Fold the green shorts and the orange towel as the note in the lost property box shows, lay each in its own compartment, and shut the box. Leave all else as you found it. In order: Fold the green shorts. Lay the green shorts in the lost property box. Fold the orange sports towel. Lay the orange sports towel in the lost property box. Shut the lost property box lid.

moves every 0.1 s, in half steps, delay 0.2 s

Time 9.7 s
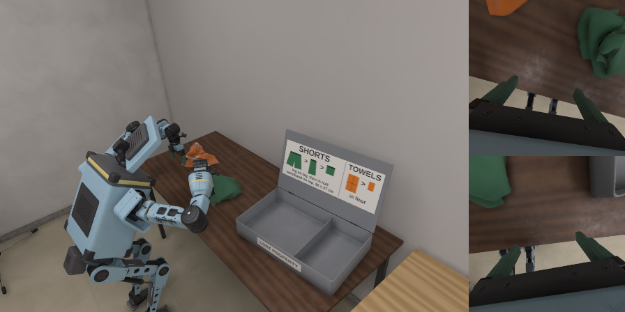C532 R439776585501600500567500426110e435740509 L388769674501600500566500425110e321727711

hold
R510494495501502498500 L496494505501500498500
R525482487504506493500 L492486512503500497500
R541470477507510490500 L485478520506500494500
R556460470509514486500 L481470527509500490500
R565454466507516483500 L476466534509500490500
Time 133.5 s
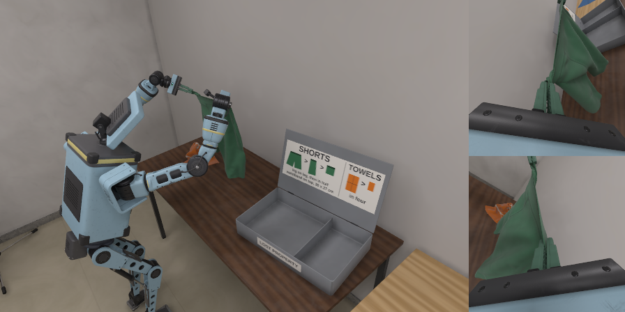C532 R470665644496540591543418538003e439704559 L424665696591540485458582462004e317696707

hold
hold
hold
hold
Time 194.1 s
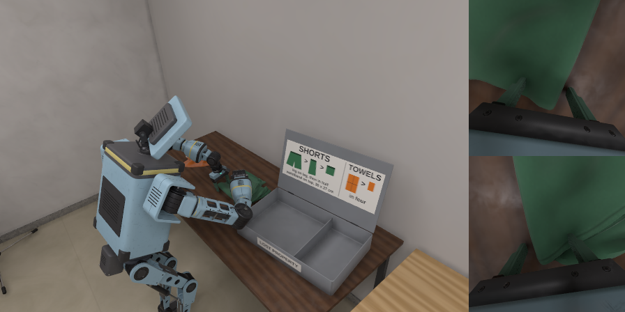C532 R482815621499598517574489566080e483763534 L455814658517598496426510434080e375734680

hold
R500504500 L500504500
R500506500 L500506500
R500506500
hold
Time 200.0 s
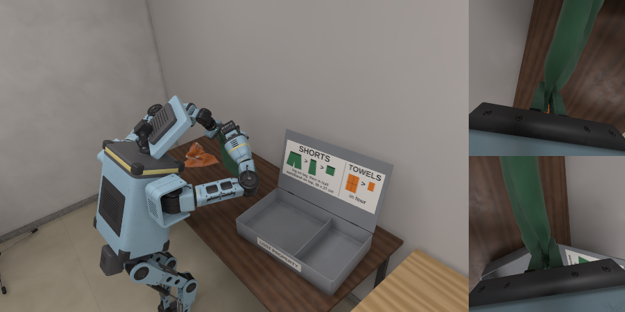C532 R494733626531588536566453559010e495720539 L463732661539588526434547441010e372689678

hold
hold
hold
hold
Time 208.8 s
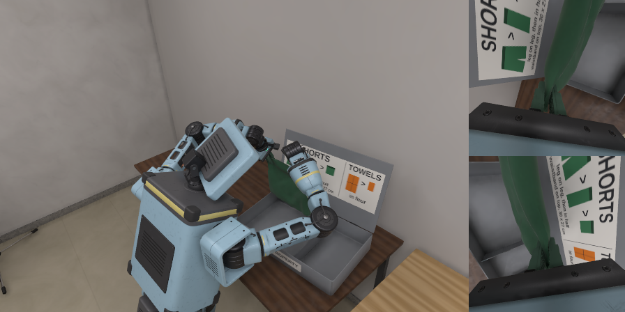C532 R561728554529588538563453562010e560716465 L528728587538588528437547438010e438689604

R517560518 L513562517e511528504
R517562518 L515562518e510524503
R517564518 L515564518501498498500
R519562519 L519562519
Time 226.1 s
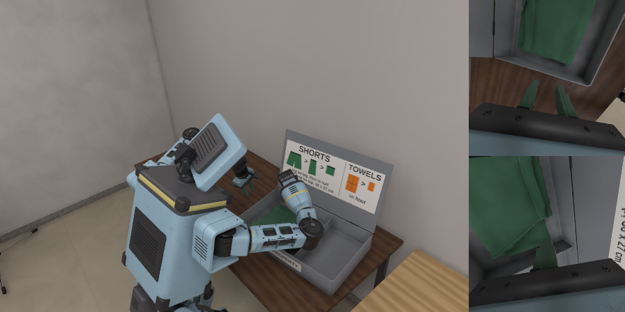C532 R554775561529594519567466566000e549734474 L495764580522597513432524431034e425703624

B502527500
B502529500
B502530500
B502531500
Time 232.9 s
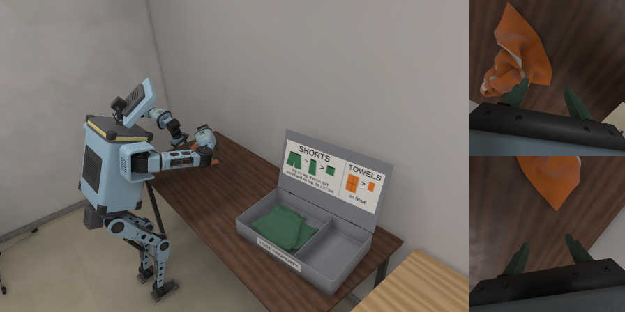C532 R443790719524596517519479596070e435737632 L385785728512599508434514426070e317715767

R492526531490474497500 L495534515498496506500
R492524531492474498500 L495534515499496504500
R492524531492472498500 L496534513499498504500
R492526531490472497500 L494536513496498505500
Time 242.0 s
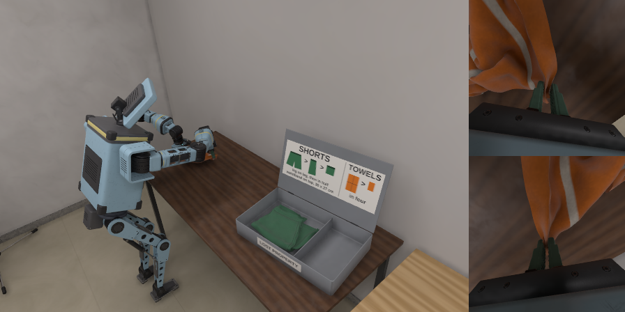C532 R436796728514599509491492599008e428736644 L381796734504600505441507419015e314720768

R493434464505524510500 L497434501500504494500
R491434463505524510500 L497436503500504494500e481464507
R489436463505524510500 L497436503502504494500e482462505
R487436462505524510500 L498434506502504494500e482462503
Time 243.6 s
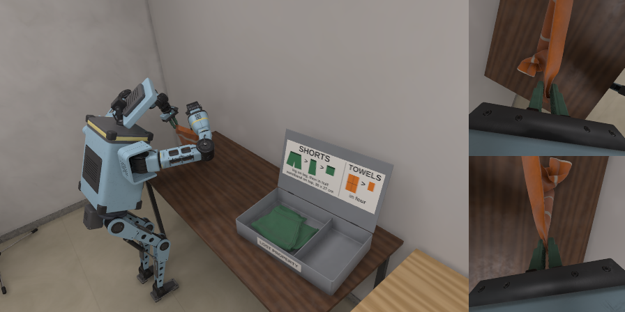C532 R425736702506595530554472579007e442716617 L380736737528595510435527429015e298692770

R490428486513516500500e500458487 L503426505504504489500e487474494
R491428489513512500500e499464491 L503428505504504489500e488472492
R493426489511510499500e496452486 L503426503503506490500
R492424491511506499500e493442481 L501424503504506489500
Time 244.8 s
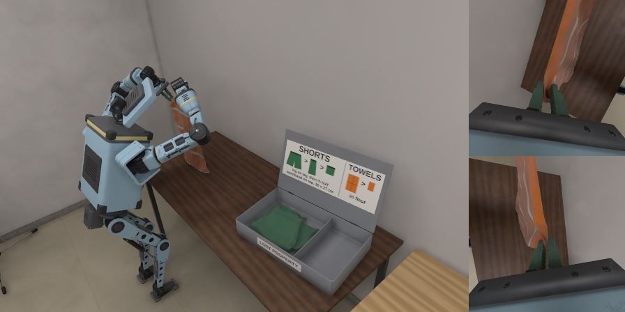C532 R420687695515584551564452560007e438687611 L381687738553584511436548440015e292676764

R499454497507500498500 L499454497502504492500
R502478501 L499478502
hold
hold
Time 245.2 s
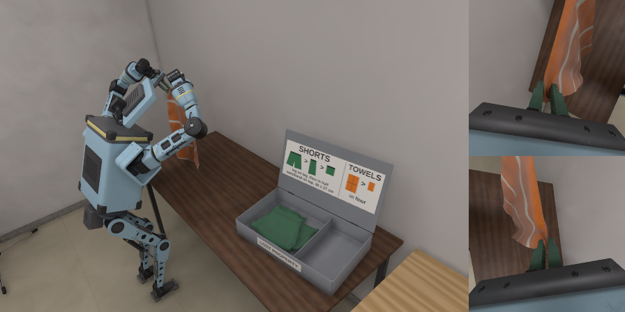C532 R419675695517581556563447557007e435681610 L381675737558581511437553444015e292673762

hold
hold
hold
hold
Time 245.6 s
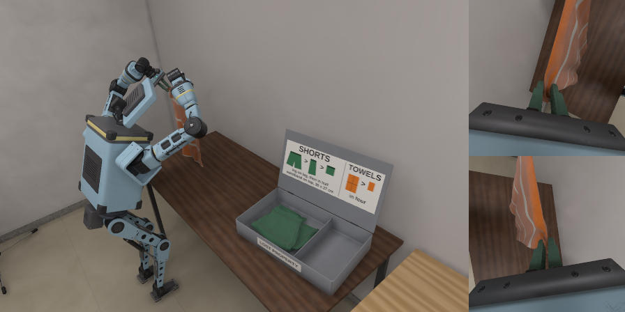C532 R419675695517581556563447557007e435681610 L381675738558581511437553444015e292673762

hold
hold
hold
R500498500
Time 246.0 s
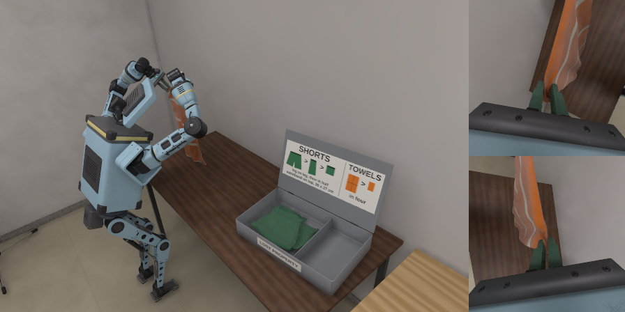C532 R419675695517581556563447557007e435681610 L381675738558581511437553444015e292673762

hold
hold
hold
hold
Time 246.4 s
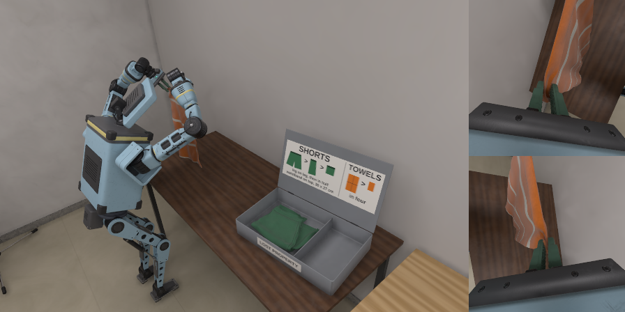C532 R419675695517581556563447557007e435681610 L381675738558581511437553444015e292673762

hold
hold
hold
R501500498
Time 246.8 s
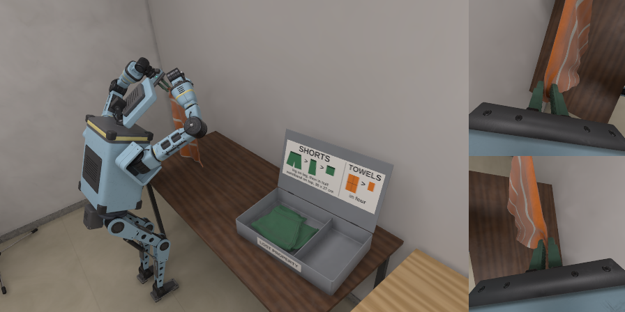C532 R419675695517581556563447557007e435681610 L381675738558581511437553444015e292673762

hold
hold
hold
hold
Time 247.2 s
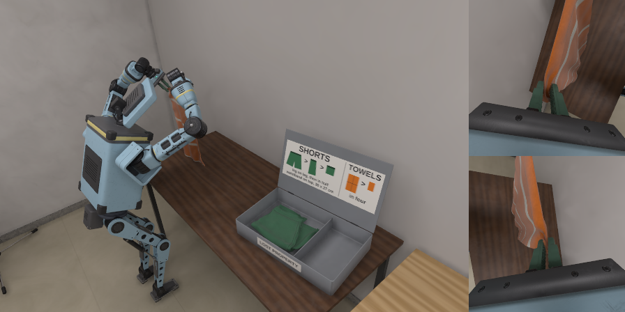C532 R419675695517581556563447557007e435681610 L381675738558581511437553444015e292673762

hold
hold
hold
hold
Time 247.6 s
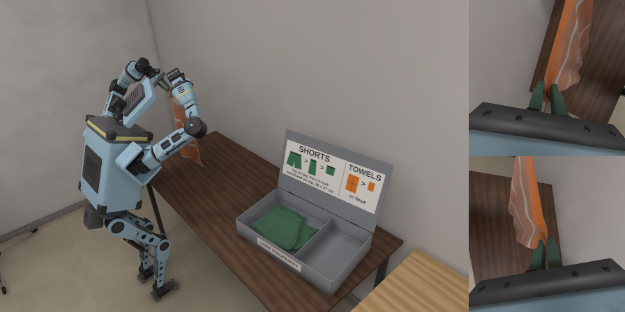C532 R419675695517581556563447557007e435681610 L381675738558581511437553444015e292673762

hold
hold
hold
hold
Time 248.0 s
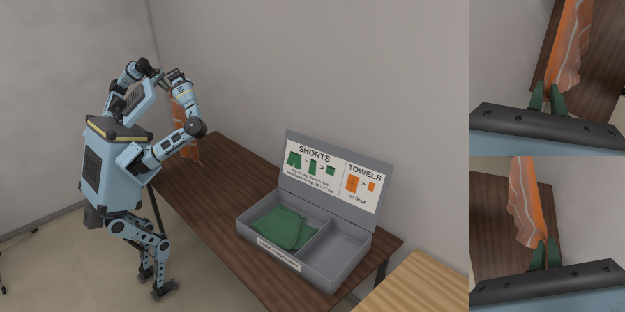C532 R419675695517581556563447557007e435681610 L381675738558581511437553444015e292673762

hold
hold
hold
hold
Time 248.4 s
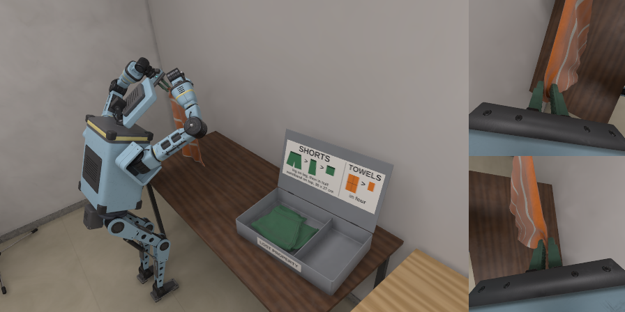C532 R419675695517581556563447557007e435681610 L381675738558581511437553444015e292673762

hold
hold
hold
hold
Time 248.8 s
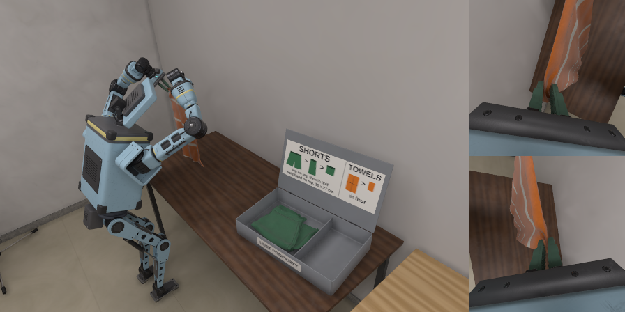C532 R419675695517581556563447557007e435681610 L381675738558581511437553444015e292673762

hold
hold
hold
hold
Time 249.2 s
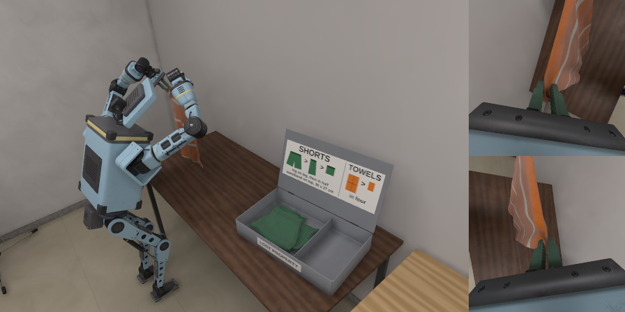C532 R419675695517581556563447557007e435681610 L381675738558581511437553444015e292673762

hold
hold
hold
hold
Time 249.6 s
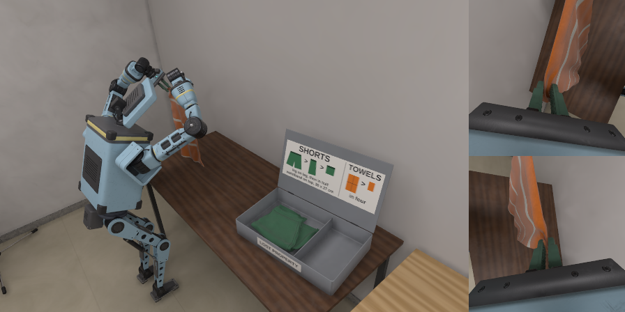C532 R419675695517581556563447557007e435681610 L381675738558581511437553444015e292673762

hold
hold
hold
hold
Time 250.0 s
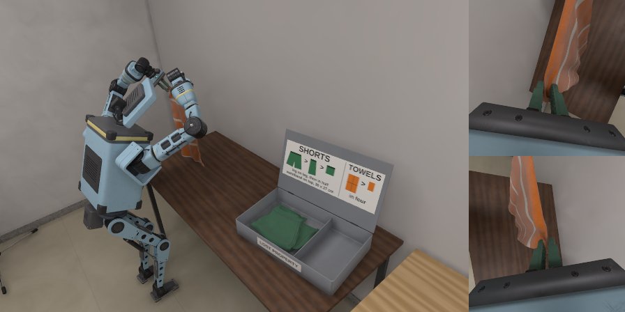C532 R419675695517581556563447557007e435681610 L381675738558581511437553444015e292673762

hold
hold
hold
hold
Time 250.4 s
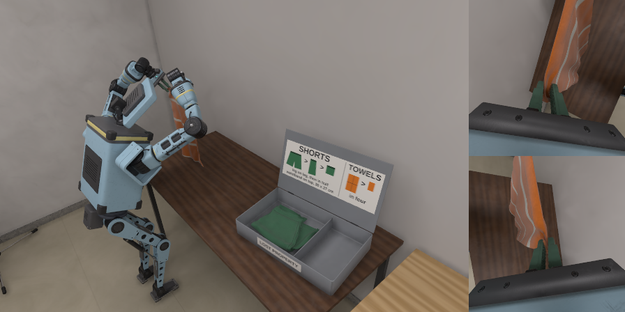C532 R419675695517581556563447557007e435681610 L381675738558581511437553444015e292673762

hold
hold
hold
hold
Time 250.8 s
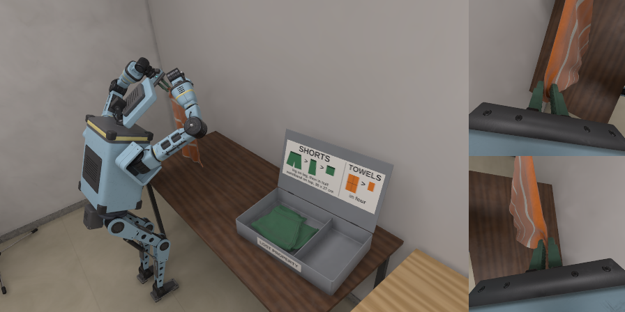C532 R419675695517581556563447557007e435681610 L381675738558581511437553444015e292673762

hold
hold
hold
hold
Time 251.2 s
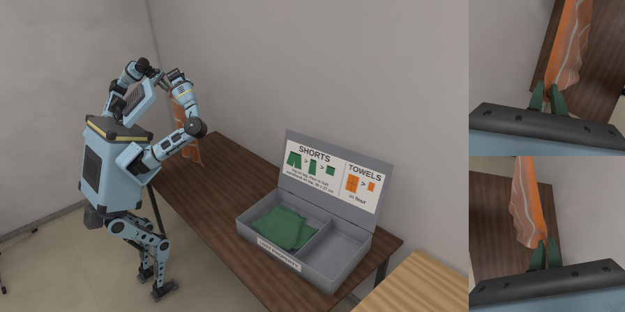C532 R419675695517581556563447557007e435681610 L381675738558581511437553444015e292673762

hold
hold
hold
hold
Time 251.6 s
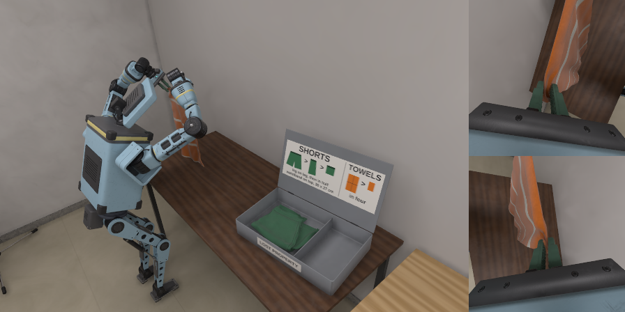C532 R419675695517581556563447557007e435681610 L381675738558581511437553444015e292673762

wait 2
B499499500
B498496500
B496490500
B494485501
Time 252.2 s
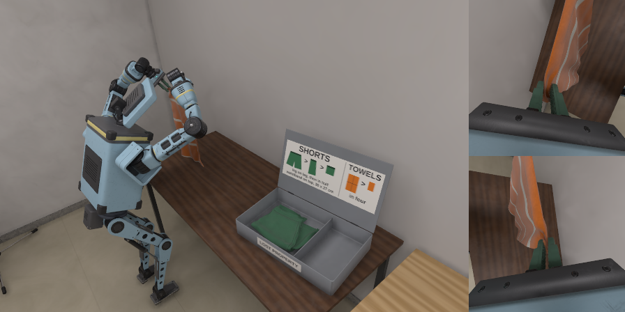C532 R419675695517581556563447557007e435681610 L381675738558581511437553444015e292673761

B492481501
B490477501
B489473501
B488469501
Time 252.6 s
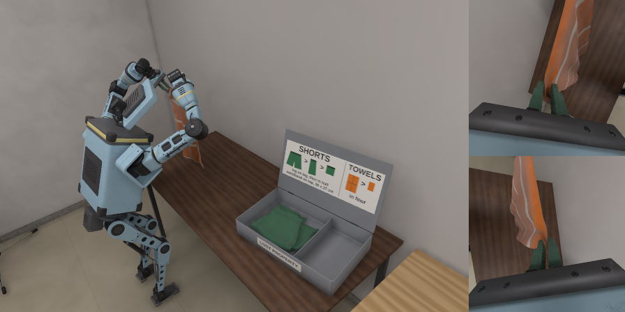C532 R422675688516581556563447557007e438681602 L383675730558581511437553444015e294673753

B486467501
B485465501
B485464501
B485464501
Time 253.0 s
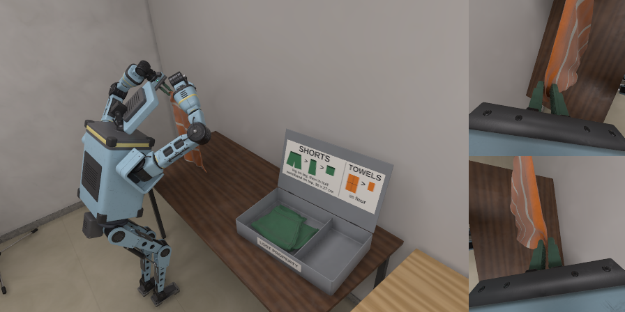C532 R426675674516581556563447557007e443681587 L388675716558581511437553443015e299673738

B485464501
B485464501
B485465502
B486467502
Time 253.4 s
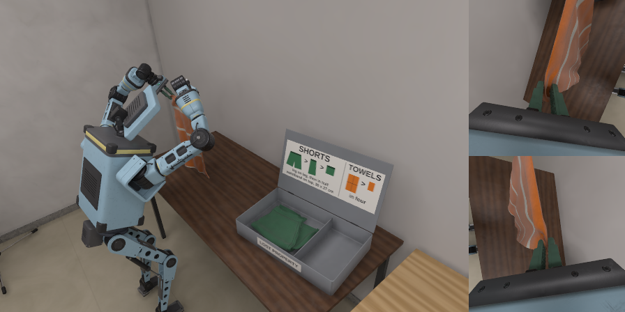C532 R432675658516581556563447558007e449681571 L393675700558581511437553443015e304673722

B488470501
R499500502 B489473500
B490477501
B492481501
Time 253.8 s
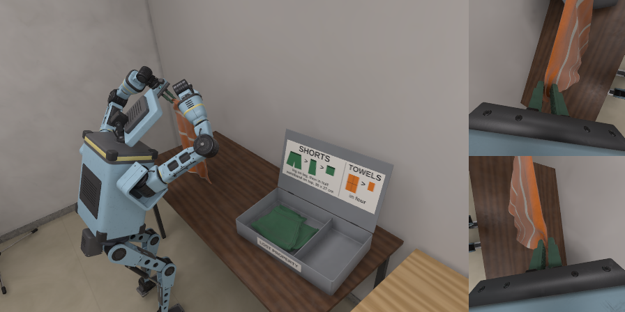C532 R436675643516581557562447558007e454681558 L397675686558581512437553443015e308673708

B494485500
B496490500
B498495500
hold
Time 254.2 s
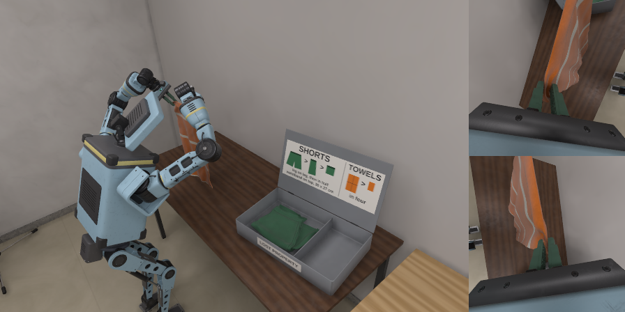C532 R439675635516581557562447558007e456681551 L400675678558581512437553443015e311673701

hold
hold
hold
hold
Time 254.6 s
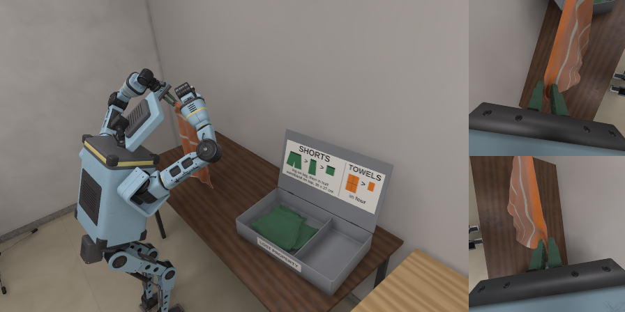C532 R439675635516581557562447558007e456681551 L400675678558581511438553443015e311673701

R500500500
hold
hold
hold
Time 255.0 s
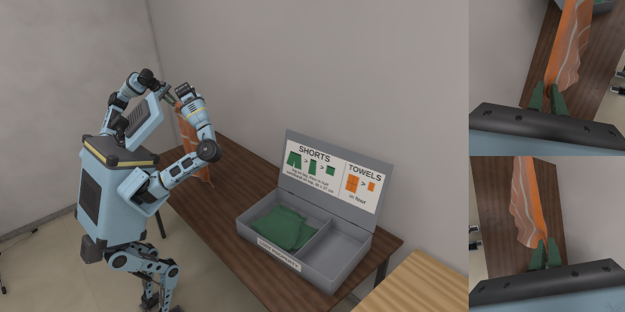C532 R439675635516581557562447558007e456681551 L400675677558581512437553443015e311673701

hold
hold
hold
hold
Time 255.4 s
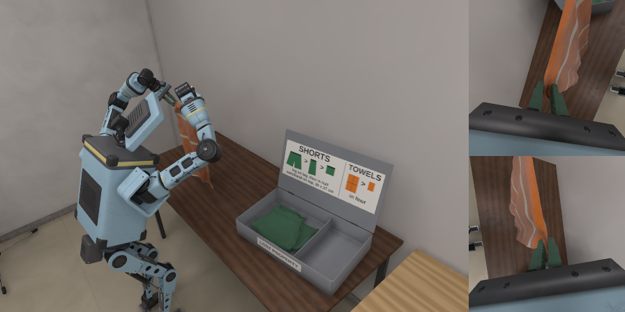C532 R439675635516581557562447558007e456681551 L400675677558581512437553443015e311673701

L500500500
hold
hold
hold
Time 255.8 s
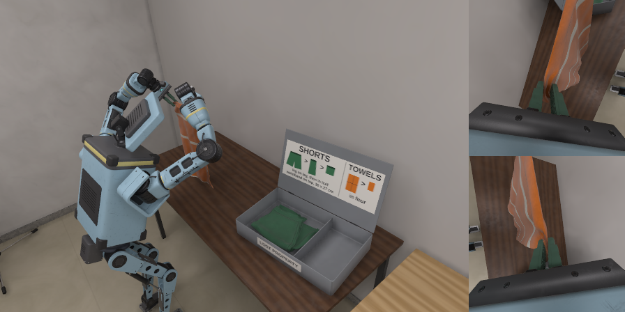C532 R439675635516581557562447558007e456681551 L400675677558581512437553443015e311673701

hold
hold
hold
hold
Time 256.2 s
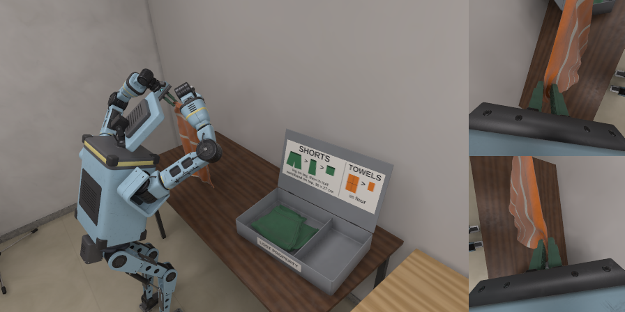C532 R439675635516581557562447558007e456681551 L400675677558581512437553443015e311673701

hold
hold
hold
hold
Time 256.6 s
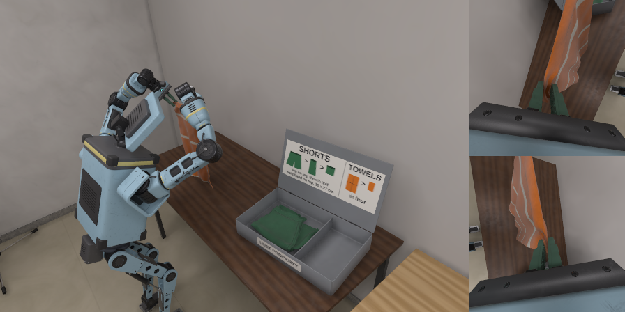C532 R439675635516581557562447558007e456681551 L400675677558581512437553443015e311673701

hold
hold
hold
R492510491502500501500 L492508493499502497500
R484520484503498503500 L483520486497502497500
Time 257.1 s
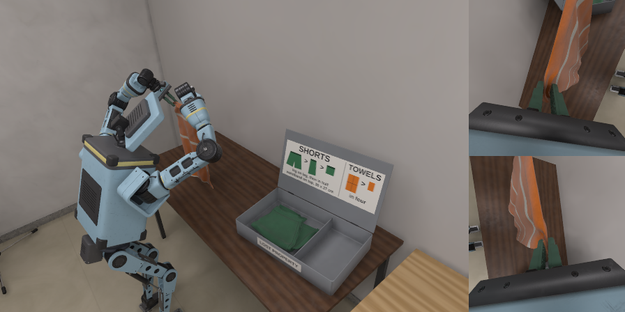C532 R439675635516581557562447558007e456681551 L400675677558581512437553443015e311673701

R477532480505498504500 L478532483495504496500
R474540477505498504500 L476540477495506496500
R474550477505496504500 L478548478495504496500
R479552481 L479550481497502497500
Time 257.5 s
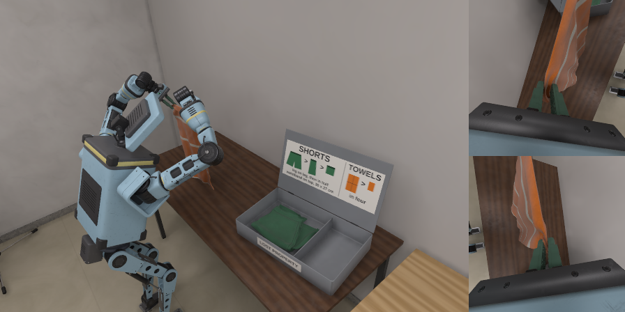C532 R435680632514579559563447557007e459686546 L397680674560579508438553443015e306677704

R484552484 L483552486498502499500
R492548493499500502500 L492548493e482518509
R511538510 L511538512
R531526527 L531526529
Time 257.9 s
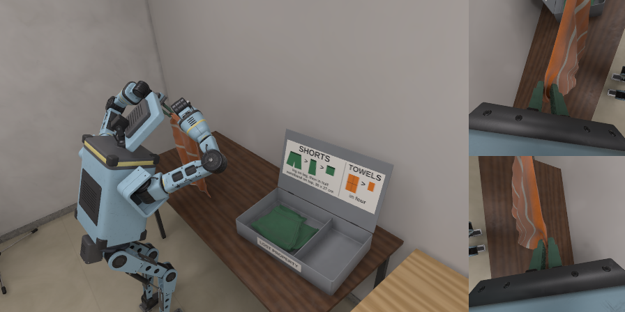C532 R431691628512578561562446557007e462693542 L393691671562579506437553443015e302683707

R543520537e504516506 L542522539
R548520541e503514509 L545522544
R544522539e503514511 L542522541
R539524536 L539524536
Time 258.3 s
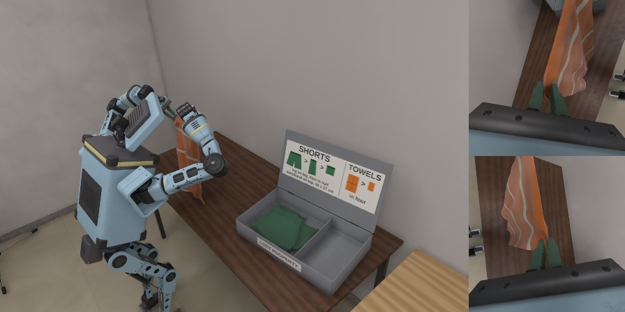C532 R438697635511579561563447557007e463697544 L400697677561579505437553443015e305686708

R539526536 L539528536
R540526534 L537526535
R538530533 L535530534
R536530532 L535532534
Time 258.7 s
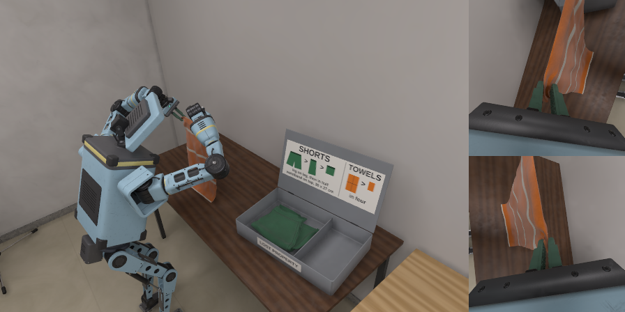C532 R447703643511579560563447557007e463700547 L409702685561579505437553443015e310690709

R536532531503500499500 L533534534503500499500e516512501
R534534530 L534536532503500497500e512512502
R534536530503500499500 L533534529
R534536530503500497500 L532538531
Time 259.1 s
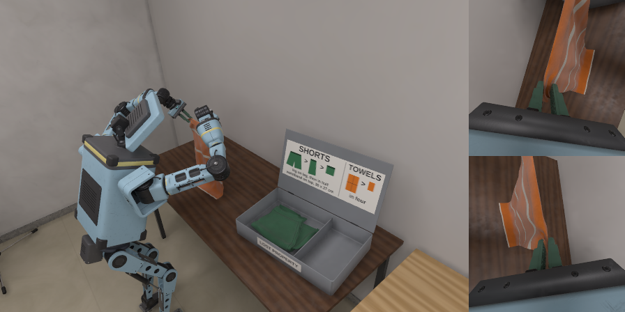C532 R455710650511578561563447557007e464705550 L417710692562579506437553444015e313693709

R533540529 L532540531503500499500
R533538529 L533540529503500497500
R533538529503500497500 L531538529
R534538530 L530538531
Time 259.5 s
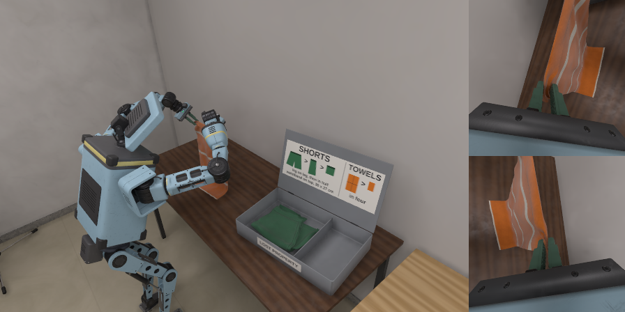C532 R462718656512578562562445556007e464710553 L424718698563578507438555444015e318698710

R535538528503502497500 L532538531503500497500
R533538527 L533538529
R533538529503500497500 L530538531503498497500
R533536529 L530538531503498497500e518518497
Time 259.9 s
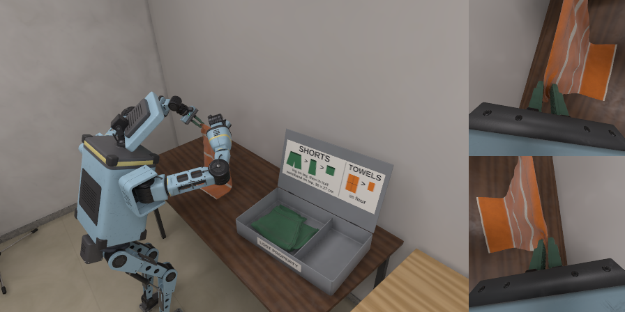C532 R469727663514576563561443555007e463714556 L431727705564576507439557445015e322703710

R533538529503500497500e497514516 L531540529503500497500e518516495
R533538527503500497500e496512513 L531540529503500497500e520518496
R531540527503500497500 L529540528504500495500
R529542526504500495500 L527542528504500495500
